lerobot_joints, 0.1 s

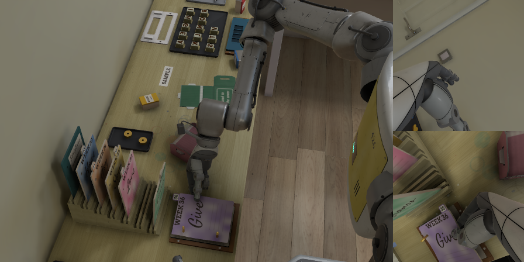R joints 55 57 -93 123 54 -36 154, 475 -65 39, -19 89 -41, 33 -34 -88, 0, tips 18 46 132, 18 60 133, 5 56 131, -11 43 72. L joints 2 94 -47 139 -59 -66 -138, 486 331 371, 79 -60 12, -61 -80 -2, 104, tips 9 10 133, 25 -112 135, 6 -113 135, -11 -113 131. Torso joints 773. Base. Camera 360 665 1176, 10 -64 -76, -98 -17 1
{"right_j1.pos": 55.1, "right_j2.pos": 57.4, "right_j3.pos": -93.1, "right_j4.pos": 122.7, "right_j5.pos": 54.3, "right_j6.pos": -35.7, "right_j7.pos": 154.1, "right_grip.pos": 0, "right_thumb_x.pos": 17.9, "right_thumb_y.pos": 45.6, "right_thumb_z.pos": 132.0, "right_index_x.pos": 18.3, "right_index_y.pos": 60.2, "right_index_z.pos": 133.2, "right_middle_x.pos": 5.2, "right_middle_y.pos": 55.9, "right_middle_z.pos": 130.8, "right_ring_x.pos": -10.6, "right_ring_y.pos": 43.4, "right_ring_z.pos": 71.6, "left_j1.pos": 2.0, "left_j2.pos": 94.0, "left_j3.pos": -47.3, "left_j4.pos": 138.7, "left_j5.pos": -58.9, "left_j6.pos": -66.4, "left_j7.pos": -138.1, "left_grip.pos": 100, "left_thumb_x.pos": 8.8, "left_thumb_y.pos": 9.9, "left_thumb_z.pos": 133.1, "left_index_x.pos": 24.9, "left_index_y.pos": -112.5, "left_index_z.pos": 134.8, "left_middle_x.pos": 6.5, "left_middle_y.pos": -112.5, "left_middle_z.pos": 135.3, "left_ring_x.pos": -11.4, "left_ring_y.pos": -113.2, "left_ring_z.pos": 131.3, "t1.pos": 773.2, "forward.pos": 0.0, "left.pos": 0.0, "turn_left.pos": 0.0}

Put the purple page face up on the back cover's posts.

{"right_j1.pos": 57.3, "right_j2.pos": 55.0, "right_j3.pos": -93.8, "right_j4.pos": 123.6, "right_j5.pos": 52.7, "right_j6.pos": -44.7, "right_j7.pos": 158.2, "right_grip.pos": 0, "right_thumb_x.pos": 25.9, "right_thumb_y.pos": 81.4, "right_thumb_z.pos": 110.1, "right_index_x.pos": 21.6, "right_index_y.pos": 39.9, "right_index_z.pos": 123.4, "right_middle_x.pos": 5.4, "right_middle_y.pos": 41.3, "right_middle_z.pos": 121.5, "right_ring_x.pos": -10.6, "right_ring_y.pos": 43.4, "right_ring_z.pos": 71.6, "left_j1.pos": 2.0, "left_j2.pos": 94.0, "left_j3.pos": -47.3, "left_j4.pos": 138.7, "left_j5.pos": -58.9, "left_j6.pos": -66.4, "left_j7.pos": -138.1, "left_grip.pos": 100, "left_thumb_x.pos": 8.8, "left_thumb_y.pos": 9.9, "left_thumb_z.pos": 133.1, "left_index_x.pos": 24.9, "left_index_y.pos": -112.5, "left_index_z.pos": 134.8, "left_middle_x.pos": 6.5, "left_middle_y.pos": -112.5, "left_middle_z.pos": 135.3, "left_ring_x.pos": -11.4, "left_ring_y.pos": -113.2, "left_ring_z.pos": 131.3, "t1.pos": 773.1, "forward.pos": -0.2, "left.pos": 0.0, "turn_left.pos": 0.0}
